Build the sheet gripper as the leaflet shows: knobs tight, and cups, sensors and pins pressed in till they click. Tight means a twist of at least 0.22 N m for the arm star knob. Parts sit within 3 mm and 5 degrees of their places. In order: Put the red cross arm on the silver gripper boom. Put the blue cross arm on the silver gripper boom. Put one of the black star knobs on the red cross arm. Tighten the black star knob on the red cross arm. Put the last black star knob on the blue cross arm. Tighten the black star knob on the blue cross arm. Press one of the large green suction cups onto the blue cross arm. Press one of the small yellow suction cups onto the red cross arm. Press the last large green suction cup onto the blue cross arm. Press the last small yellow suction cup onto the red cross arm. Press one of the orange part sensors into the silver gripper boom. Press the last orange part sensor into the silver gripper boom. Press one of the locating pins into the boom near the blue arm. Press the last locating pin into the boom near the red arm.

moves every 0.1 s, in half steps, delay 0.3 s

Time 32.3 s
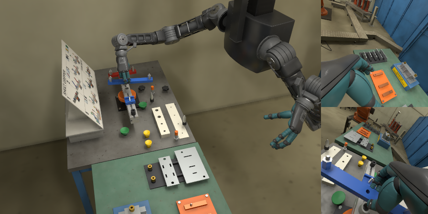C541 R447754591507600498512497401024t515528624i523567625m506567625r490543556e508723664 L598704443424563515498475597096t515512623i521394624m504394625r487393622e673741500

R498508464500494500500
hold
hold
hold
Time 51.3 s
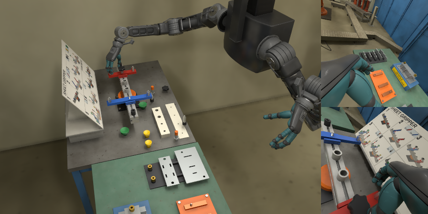C541 R428761637501600500441501419066t507507623i524588626m507589625r490540566e521721697 L597704444423563515499475597096t515512623i521394624m504394625r487393622e673741500

R476500452t507504501
R456500471t503507501
R448498498t499509501
R455498527t494509501
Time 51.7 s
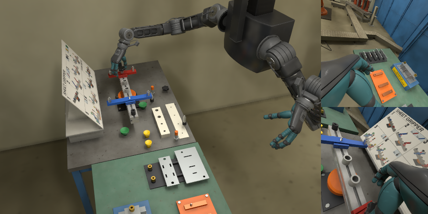C541 R432762629502600500441501419077t517496624i524588626m507589625r490540566e519723693 L598704443424563515498475597096t515512623i521394624m504394625r487393622e673741500

R471500550
R499500556t490499499
R525504552t491493499
R546506530t495487499
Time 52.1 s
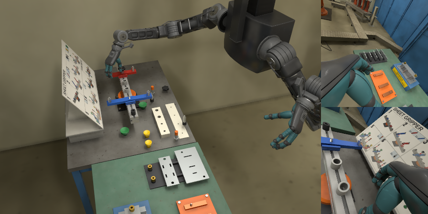C541 R423761628502600499441501419062t522511625i524588626m507589625r490540566e515722688 L598704443423563515498475597096t515512623i521394624m504394625r487393622e673741500

R556506509t501485500
R548504503t506488500
R533502509t510492500
R518502516t509498500
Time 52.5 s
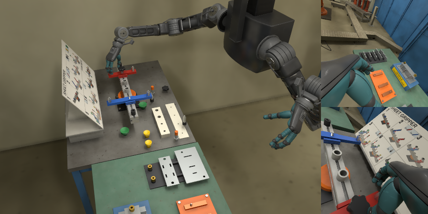C541 R427761637501600500441501419064t506509623i524588626m507589625r490540566e521721697 L597704444423563515499475597096t515512623i521394624m504394625r487393622e673741500

R508500517t503503501
R503498512t500505501
hold
hold
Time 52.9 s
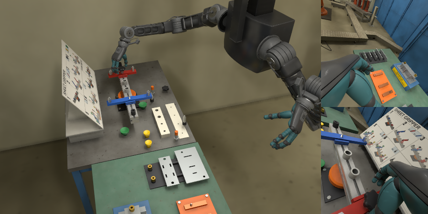C541 R433762639501600500441501419073t515500624i524588626m507589625r490540566e524721702 L598704443423563515498475597096t515512623i521394624m504394625r487393622e673741500

Rt500501500
R500502500500502500500t500505500i500495500m500494500
R500502500500518500500t500511500i500489500m500488500
R500500500500534500500t500511500i500489500m500488500
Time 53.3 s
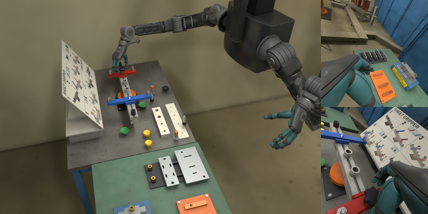C541 R434761640501600500441501419068t515505624i524588626m507589625r490540566e525720702 L598704443423563515498475597096t515512623i521394624m504394625r487393622e673741500

R500500500500528500500t500511500i500488500m500488500e508490515
Rt500510500i500489500m500489500
Rt500509500i500494500m500495500
Rt500501499i499498499m500498499
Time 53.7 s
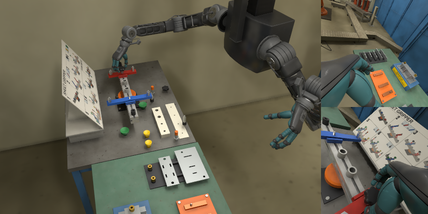C541 R434762640501600500429501430044t515516625i524576626m507575625r490540566e526720704 L598704443423563515498475597096t515512623i521394624m504394625r487393622e673741500

Rt502516496i498492498m499492497r500500498
Rt503531490i498483495m499484494r500500497
R500498500500506500500t504538486i498479494m499480492
R500498500500532500500r500500497
